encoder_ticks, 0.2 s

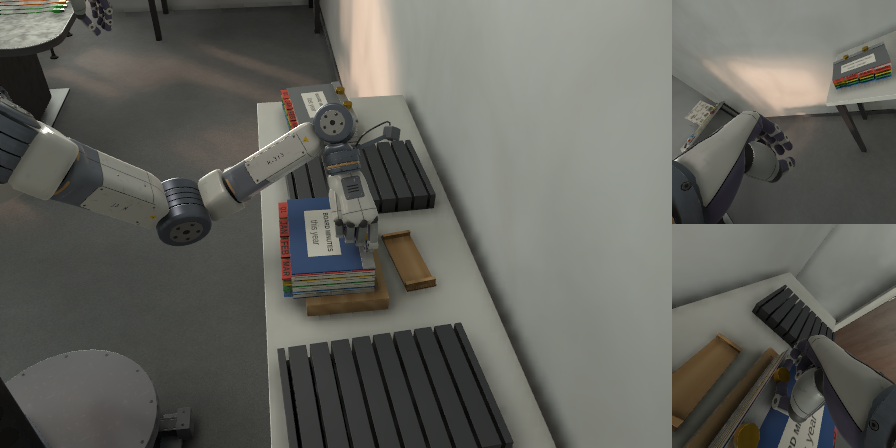R joints 40 4 29 83 -59 -110 69, 503 -512 97, -1 -3 -100, -50 -87 3, 9, tips 17 30 106, 19 62 108, 6 45 63, -10 43 56, -22 42 51. L joints 44 64 -23 131 53 -89 46, 499 292 282, 17 0 -98, -98 0 -17, 10, tips 15 -35 124, 21 -59 126, 4 -60 125, -12 -60 121, -28 -62 109. Torso joints 650. Base. Camera -105 -1003 818, 56 51 -65, 68 -74 0
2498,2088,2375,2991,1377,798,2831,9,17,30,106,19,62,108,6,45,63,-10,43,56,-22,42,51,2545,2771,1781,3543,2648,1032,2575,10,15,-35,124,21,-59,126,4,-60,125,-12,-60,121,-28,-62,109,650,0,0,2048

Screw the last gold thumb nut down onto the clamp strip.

2625,2080,2487,2815,1240,730,3072,0,18,35,104,19,56,106,6,45,63,-10,43,56,-22,42,51,2550,2767,1779,3544,2649,1025,2576,10,15,-34,124,21,-59,126,4,-60,125,-12,-60,121,-28,-63,109,649,0,0,2048
